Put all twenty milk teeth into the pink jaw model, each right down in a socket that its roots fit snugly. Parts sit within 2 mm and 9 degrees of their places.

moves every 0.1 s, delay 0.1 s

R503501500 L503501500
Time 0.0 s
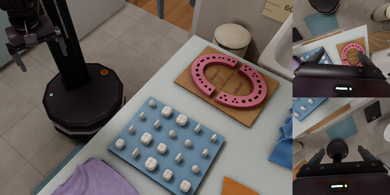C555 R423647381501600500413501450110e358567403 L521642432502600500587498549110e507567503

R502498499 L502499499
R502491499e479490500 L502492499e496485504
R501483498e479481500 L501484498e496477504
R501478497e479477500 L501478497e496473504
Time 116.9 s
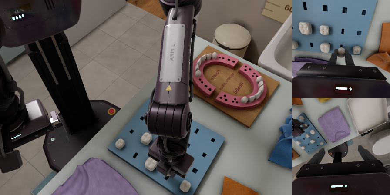C555 R442629303501600500413501450110e376549324 L512692317500600500583500444023e521599384

L512483523501490501500e517475520
L516489534500486500500e523476530
L520496546500484500500
L523501553501483501500
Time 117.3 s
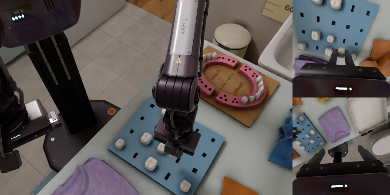C555 R442629303501600500413501450110e377549324 L517685329501600500591499459023e530592394

L524502556501482501500
L524502556500481501500
L524502556500481501500e515496559
L523502556501482500500e510496559
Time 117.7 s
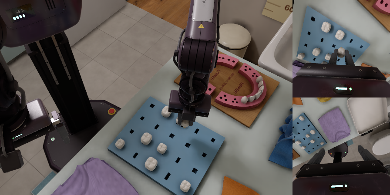C555 R442629303501600500413501450110e376549324 L528685355500600500599500487023e541592419

L522502556501482500500e504499558
L523503556501482501500
L524503557501482501500
L524503556500482500500
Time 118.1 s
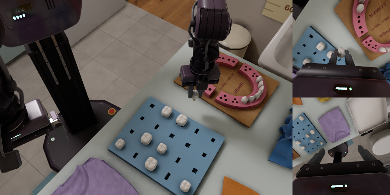C555 R442629303501600500413501450110e376549324 L537685381500600500599500515023e543593445

L522503549500483500500
L519503540501485500500
L514503528501490500500
L509503517501494501500
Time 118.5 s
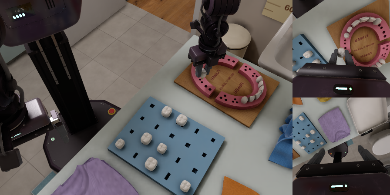C555 R442629303501600500413501450110e376549324 L545685402500600500592500538023e538597467

L505503508501497501500
hold
hold
hold
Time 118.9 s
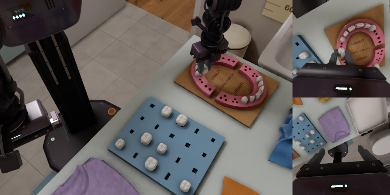C555 R442629303501600500413501450110e376549324 L547685405500600501591500542023e536598471

L501510499
L502519500500499500500
L502523500
L502522499
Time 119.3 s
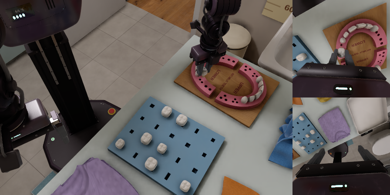C555 R442629303501600500413501450110e376549324 L547690406500600501591499542023e536598470

L501519499
L501516499
L501514499
L501513499
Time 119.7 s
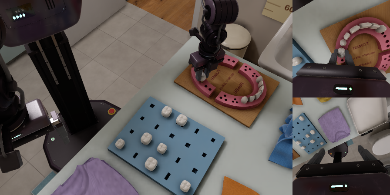C555 R442629303501600500413501450110e376549324 L547697405500600501591499542023e537598468

L501511499
L501510499
hold
hold
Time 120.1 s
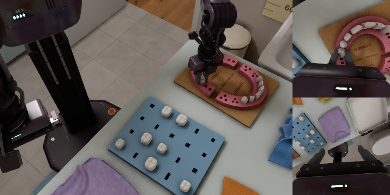C555 R442629303501600500413501450110e376549324 L547700405500600501591499542023e538598466

hold
L502503499500500501516
hold
hold
hold
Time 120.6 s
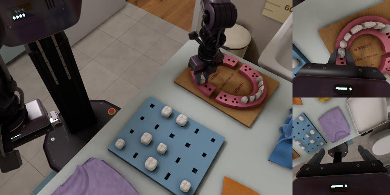C555 R442629303501600500413501450110e376549324 L547700405500600501591500542034e538598466

hold
L501503499
L501497499
L501486499
L499479497500501500500
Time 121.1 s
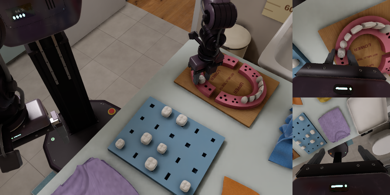C555 R442629303501600500413501450110e376549324 L547699405500600501591500542039e538598467

L495478494500503500500
L487482487500507500500
L477488477500512501500
L468495468500515501500
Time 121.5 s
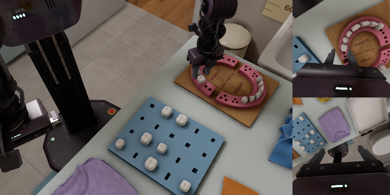C555 R442629303501600500413501450110e376549324 L543689403501600500593499537039e537598469

L460500462500517501500e512493466
Re479495501 L456503458500518500500e512490454
L455504458500518500500e510491446
L455505459500518501500e505494441
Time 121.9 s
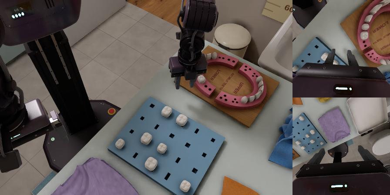C555 R442629303501600500413501450110e377549324 L526688386501600500599499512039e542595452

L454506459500519501500e500496436
L454506459500519501500e494496433
L454507458500518501500e487497431
L454508457500518501500e480498431
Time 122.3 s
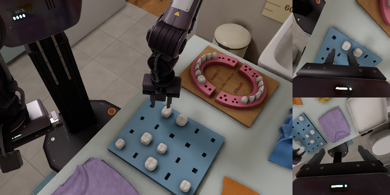C555 R442629303501600500413501450110e376549324 L505689368500600500599500483039e543594426

L454508458500518501500e473500433
L458507461500518500500e468499438
L463507466500516500500e468499447
L472507473499512501500e472499461
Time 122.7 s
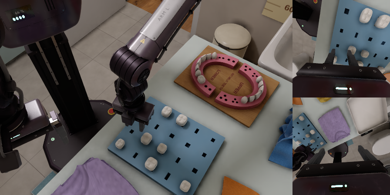C555 R442629303501600500413501450110e377549324 L485692350500600501590500457039e533596399

L481506481499509501500
L491504489500505500500
hold
L501502498
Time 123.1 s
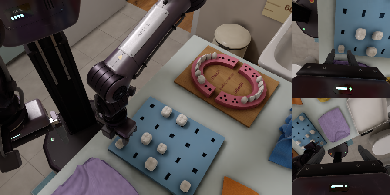C555 R442629303501600500413501450110e377549324 L475693341500600501583500444039e526597389

L501502499500500501500
hold
hold
L501508499
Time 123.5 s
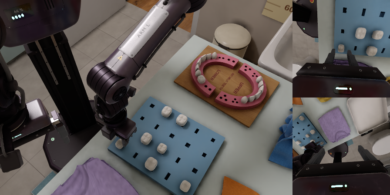C555 R442629303501600500413501450110e377549324 L475694341500600501583500444039e526597389

L501514500
L501518500
L502518499
L502515499
